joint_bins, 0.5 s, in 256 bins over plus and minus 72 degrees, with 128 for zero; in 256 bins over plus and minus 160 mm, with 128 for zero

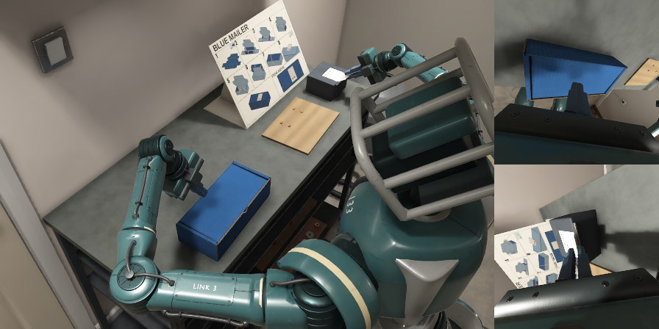R joints 75 67 -81 43 130 -46 34, 602 -619 98, 75 16 -64, -62 -13 -77, 6. L joints 82 43 -74 89 106 -85 64, 490 135 136, -10 -45 -89, 33 -86 39, 0. Torso joints 287. Base. Camera -133 565 979, 52 -49 -70, -68 -73 1

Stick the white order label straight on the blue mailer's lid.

131 130 128 131 125 127 132 8 128 128 128 128 128 128 128 1 128 128 128 128
